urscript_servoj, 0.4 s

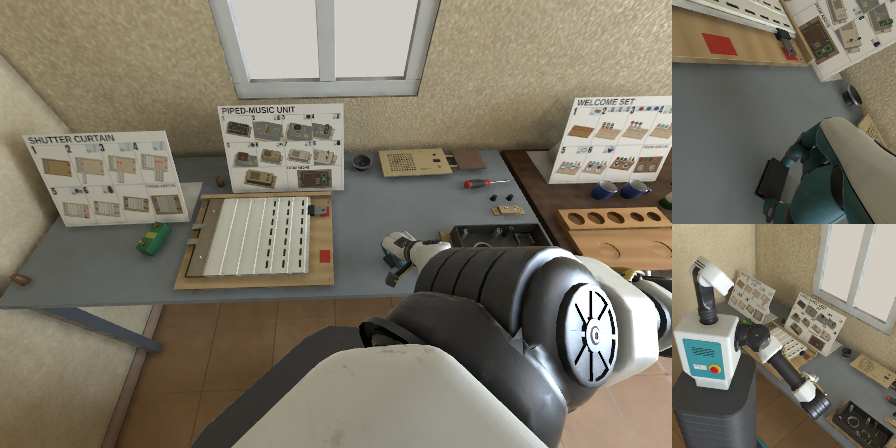R joints -52 49 109 -16 -30 65, 220 -438 824, 0 -15 -99, 99 -16 3, 21, tips 15 22 124, 15 72 125, 6 45 62, -10 42 56, -22 42 51. Torso joints 449. Base. Head -42 54. Camera 43 -55 1542, 44 -39 -81, -67 -74 0
servoj([-0.9087, 0.8495, 1.9067, -0.2835, -0.5238, 1.1402])
rq_move(199)
set_thumb([0.015, 0.022, 0.124])
set_index([0.015, 0.072, 0.125])
set_middle([0.006, 0.045, 0.062])
set_ring([-0.010, 0.042, 0.056])
set_little([-0.022, 0.042, 0.051])
set_torso([0.449])
set_base([0.000, 0.000, 0.0000])
set_head([-0.7320, 0.9441])

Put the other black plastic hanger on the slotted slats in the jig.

servoj([-0.8872, 0.6765, 2.0199, -0.3451, -0.8389, 1.4103])
rq_move(240)
set_thumb([0.016, 0.038, 0.120])
set_index([0.017, 0.055, 0.121])
set_ring([-0.011, 0.042, 0.057])
set_little([-0.022, 0.042, 0.050])
set_base([0.000, 0.000, -0.0005])
